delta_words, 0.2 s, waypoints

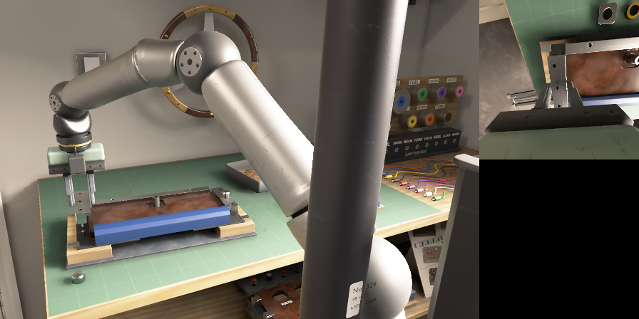R -344 383 818, 0 100 1, 93 0 37, 30. Base. Camera 1333, 1 32 95, 100 -2 0

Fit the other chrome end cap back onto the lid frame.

R down 1 tipaway 0 close 30 B500500500
